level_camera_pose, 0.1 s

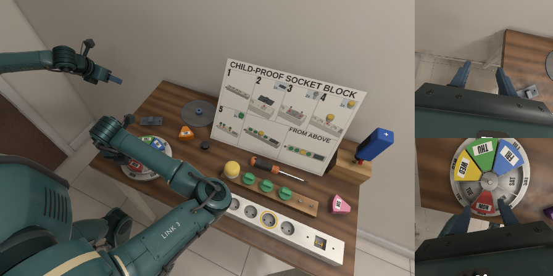R -252 626 352, 0 99 16, 100 0 1, 56. L -386 568 694, 29 80 52, 88 -1 -48, 54. Base. Camera 692, -1 82 57, 100 1 0
R437657338500599516600500501056 L403642424529580552588499452054 B500500500

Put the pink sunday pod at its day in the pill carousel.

R445652336502598518600499497056
